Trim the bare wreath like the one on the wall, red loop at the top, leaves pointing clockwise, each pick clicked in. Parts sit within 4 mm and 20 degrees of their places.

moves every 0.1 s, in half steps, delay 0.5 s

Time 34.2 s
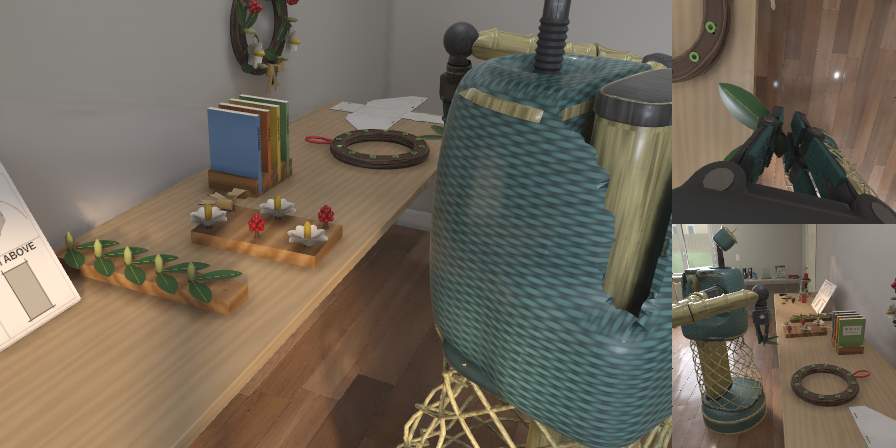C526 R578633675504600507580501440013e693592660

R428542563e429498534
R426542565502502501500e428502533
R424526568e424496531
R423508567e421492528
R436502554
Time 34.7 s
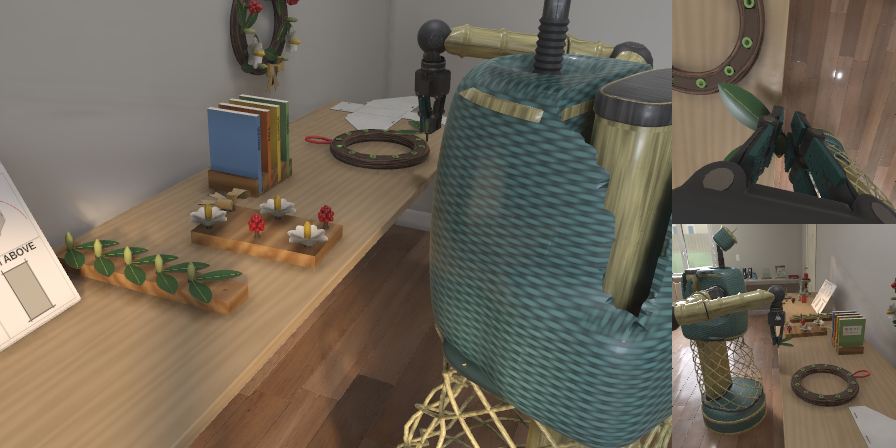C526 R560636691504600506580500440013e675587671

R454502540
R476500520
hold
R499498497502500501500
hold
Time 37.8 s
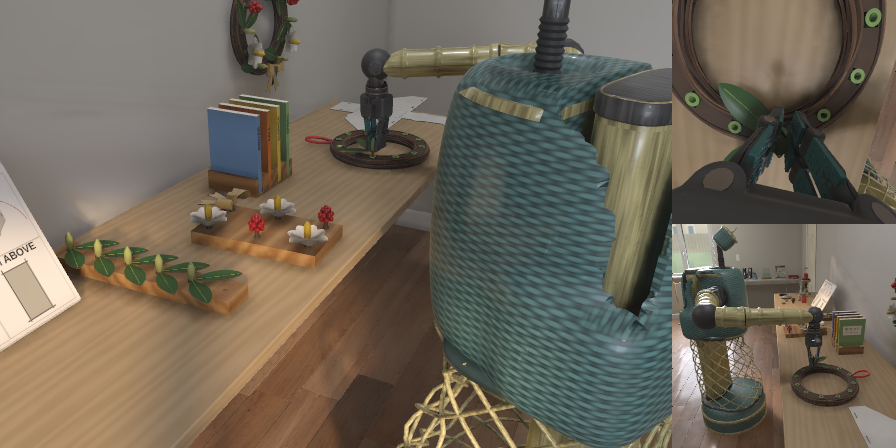C526 R530659718504600507580501440013e643589682

R499496497
R499494497
hold
hold
R498494499501500498525
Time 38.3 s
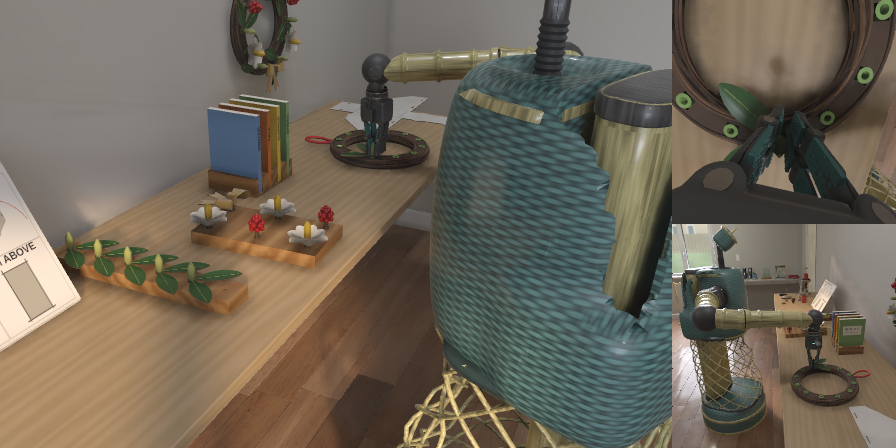C526 R530661718503600506580501440013e644591682

R500496500
R503496499
R501496498
R500480500
R496460495500498500500
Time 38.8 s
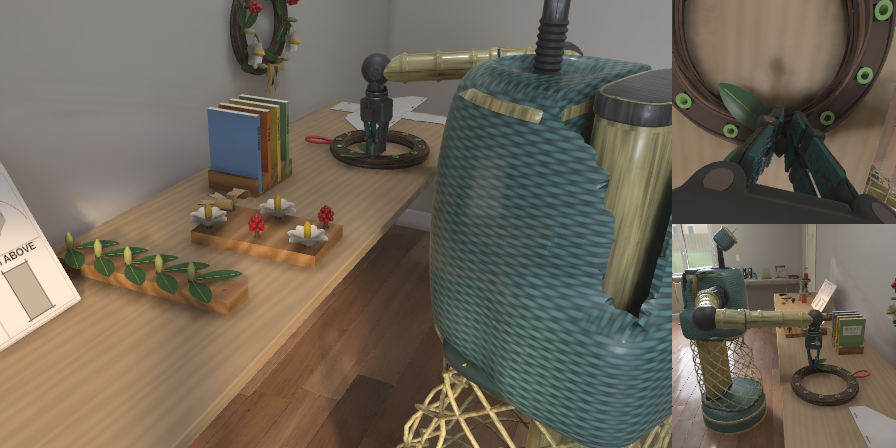C526 R530661718504600507580501439013e643591682

R492436479502492501500
R484424457503482499500
R471438433502472497500
R460466416502464497500e479490503
R455486410504462498500
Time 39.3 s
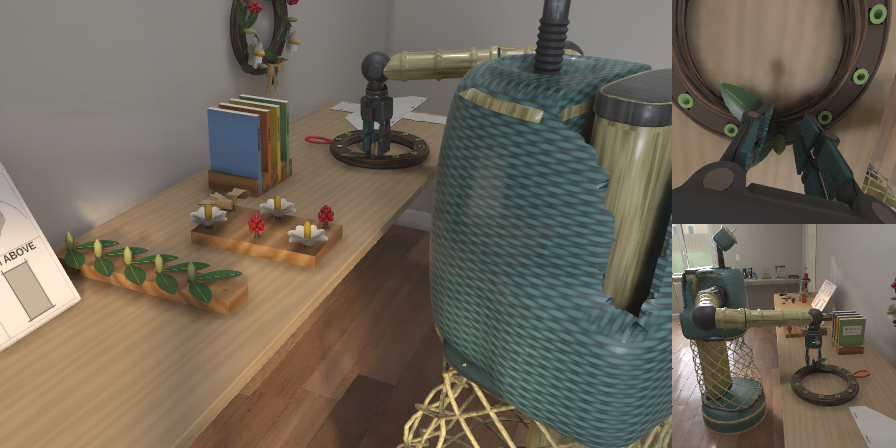C526 R530658719504600507580501440038e644589682

R455496410504460498500
R450498410503460499500
R447500411503460499500
R445500411503460499500e449498506
R442500412503462499500
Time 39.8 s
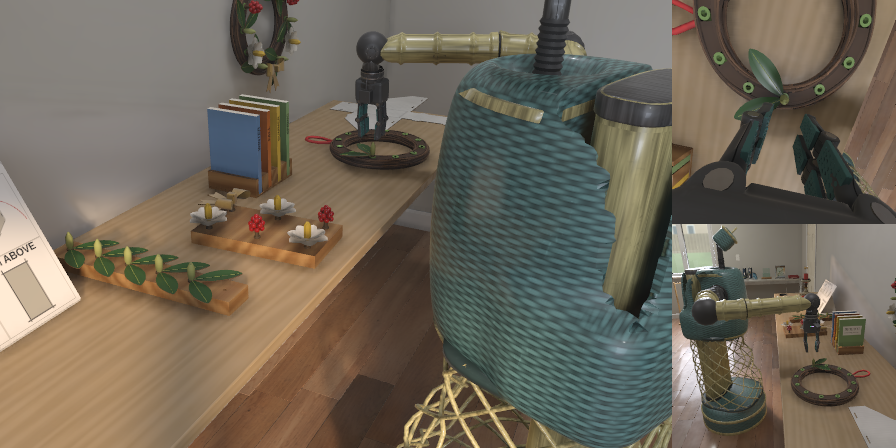C526 R523644703503599510592501460038e640584682

R441500414503462499500
R440498415503460499500
R438498414503460502500e432494500
R434500417503462502500e426498498
R431500417503462502500e420496495
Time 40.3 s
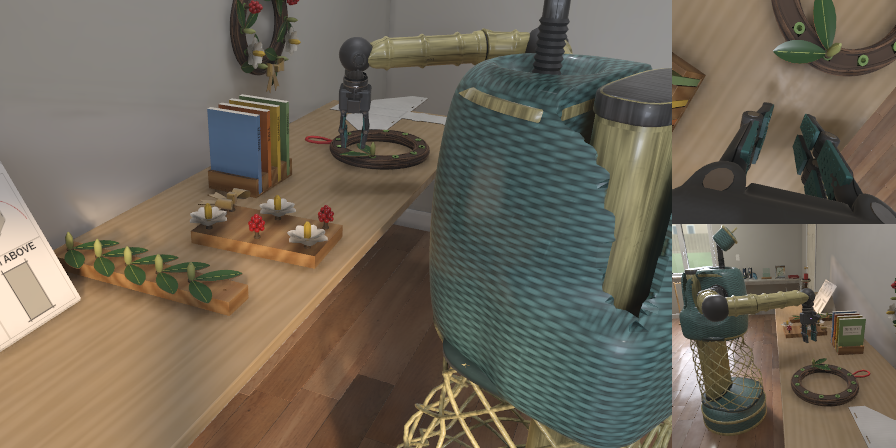C526 R509644679499599515600501496038e627582683

R429498418503460502500e422496493
R429498418503460502500
R428498419503460502500
R422500421502460504500
R421500422502460504500e417500481
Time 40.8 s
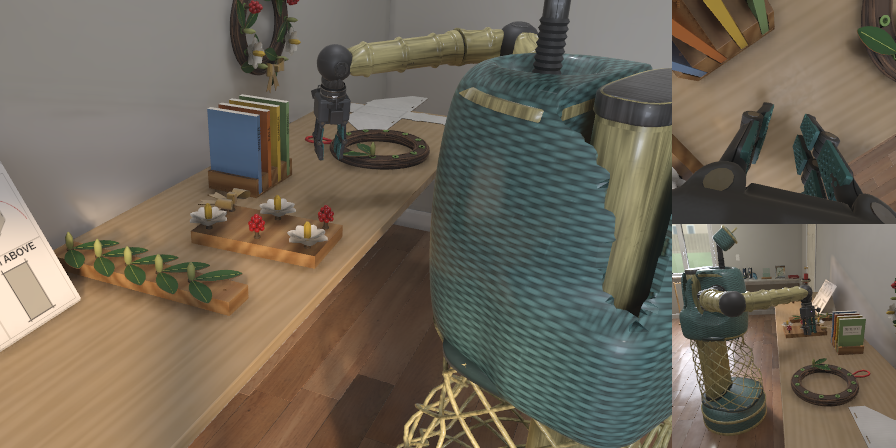C526 R492644655493598517594501533038e608579683

R418498423502462504500e417504479
R416498424502462504500e413506474
R416500424501460503500e415504470
R415500425501460503500e417504467
R412500429501462506500e418510465
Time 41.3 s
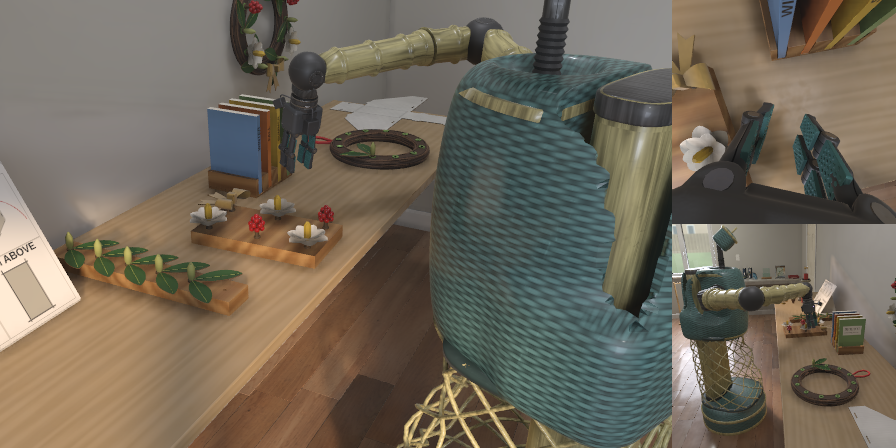C526 R473643635486598517578500563038e589577680

R410498429501462506500e417514463
R409498431501462506500
R409502431501462506500
R406500435501462506500
R404498435500462504500
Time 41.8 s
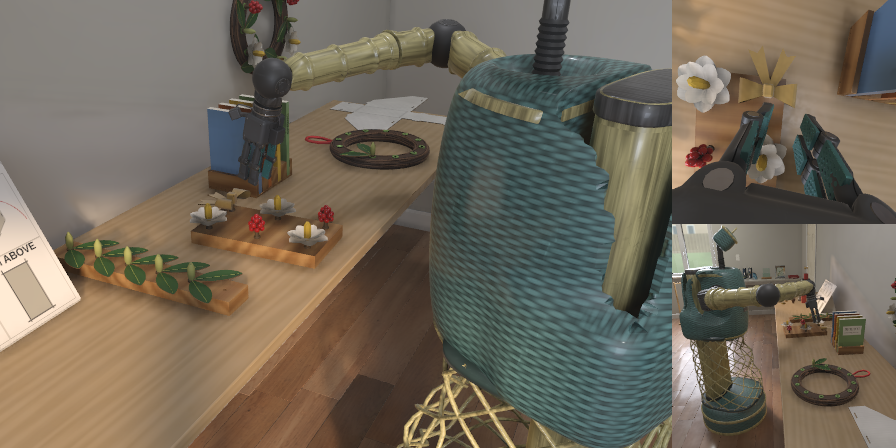C526 R448643613478597511547500588038e560579670

R403498437499464506500e427526447
R403500440499464506500
R404500442499464506500
R401498443499464506500
R398498444499464506500
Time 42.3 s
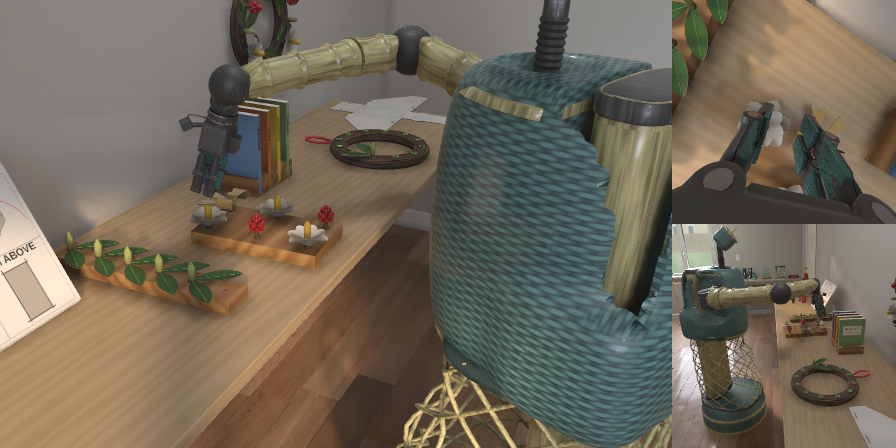C526 R423643594472596503512500599038e538581657

R399500446500466504500
R398500448500466504500
R398500448499466506500
R398506453499466506500
R400514456499468506500
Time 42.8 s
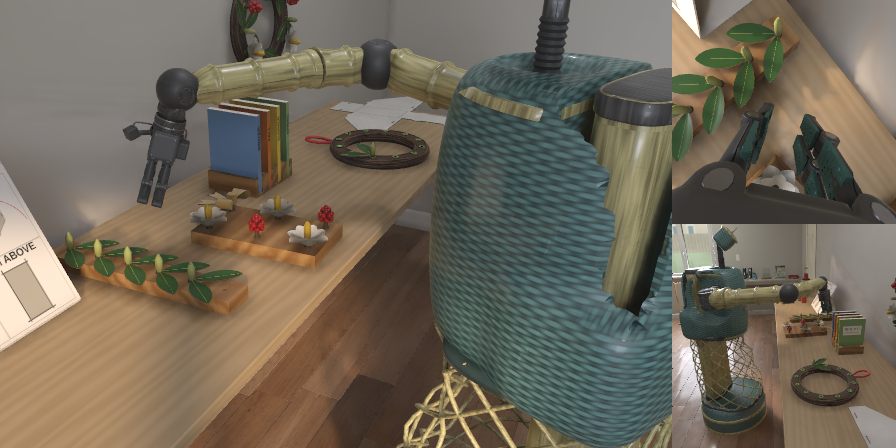C526 R397643577469595492478501598038e518587639

R422522466499476506500
R450528478500486504500
R477516495
R493506503
R500500504
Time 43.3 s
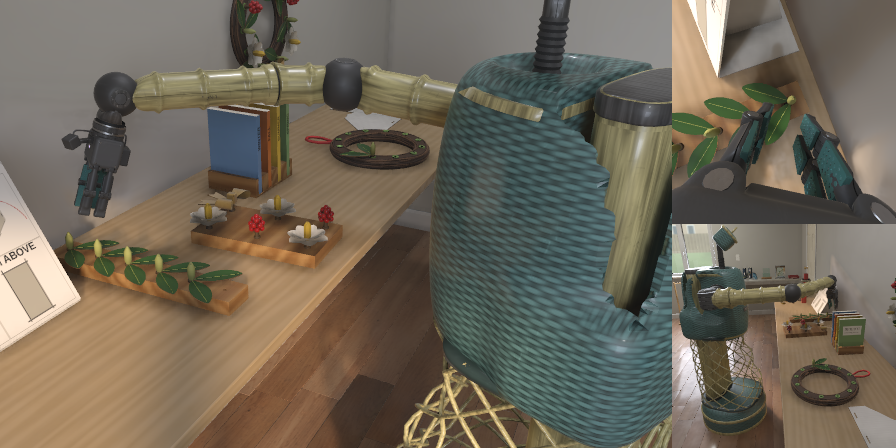C526 R372643564470594482450501587038e502593616

R501500503500500500500
hold
R500500500
hold
R501500503
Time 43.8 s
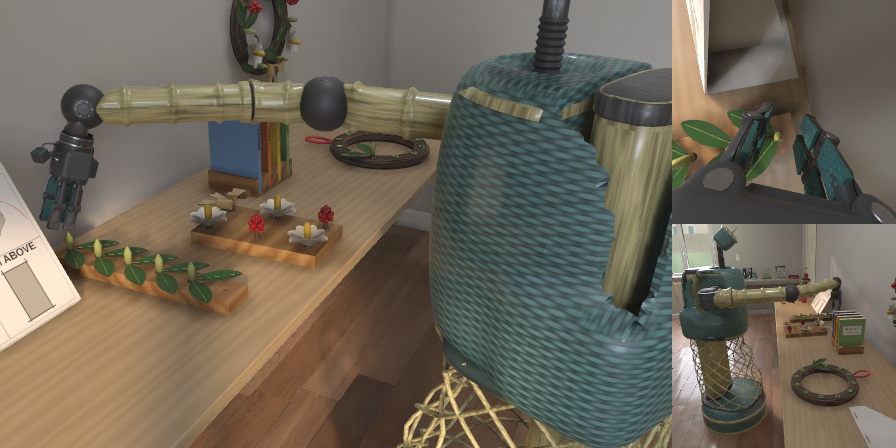C526 R360648559471593477440501580038e495597599

hold
R500500504
hold
hold
hold
R503518499
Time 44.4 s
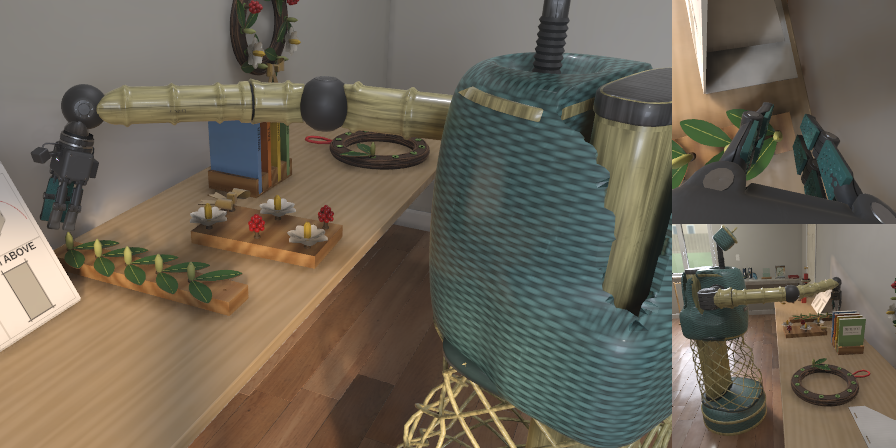C526 R360648559471593477440501580038e495597599

R504538498501500503500
R502548497
R501544498
R501530498
R500518500
hold
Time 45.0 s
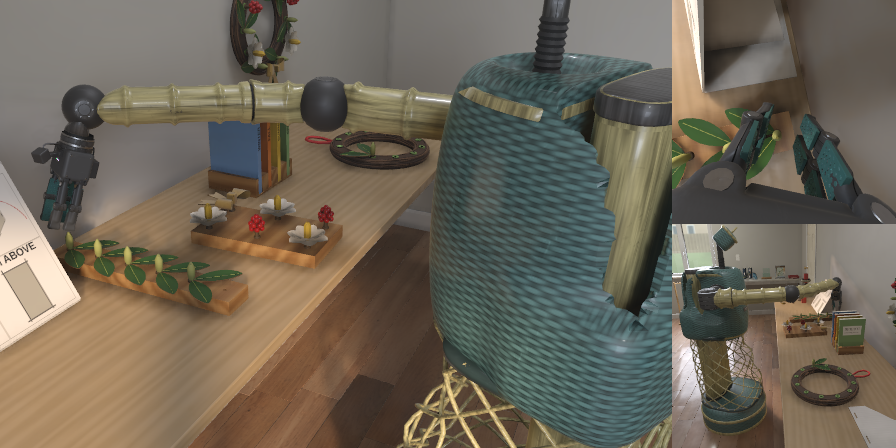C526 R360651559471593477440500580038e495600600

hold
R500498500500500500462
hold
hold
hold
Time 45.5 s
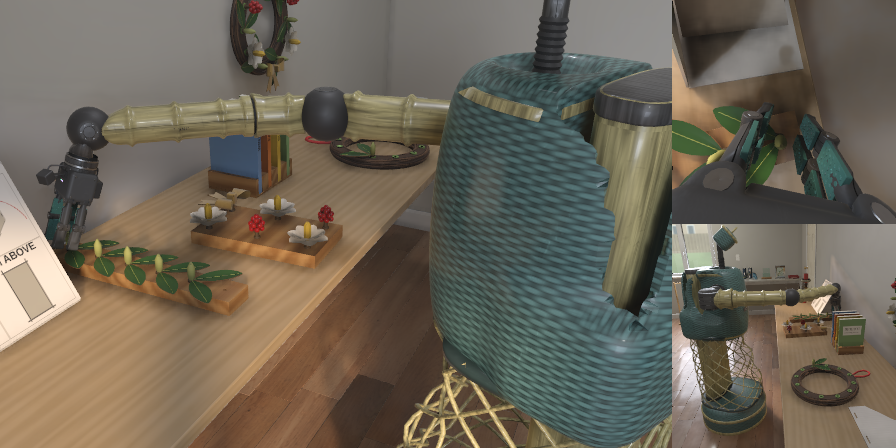C526 R360660559470593477440500580038e495604600

hold
hold
hold
hold
R501498498
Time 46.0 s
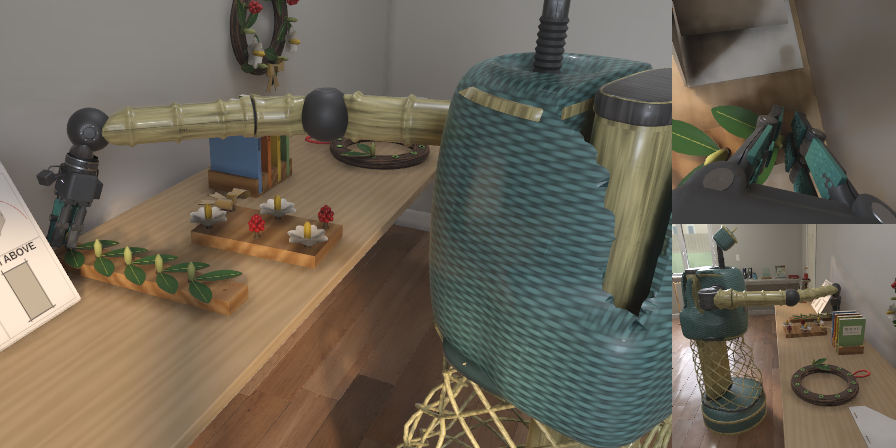C526 R360660559470593477440500580014e495604600

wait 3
R503484499
R503466499
R503442499
R506428501500502500500
R529420514501506498500
R557420526500512500500e537456584
R581438541500518500500e556464610
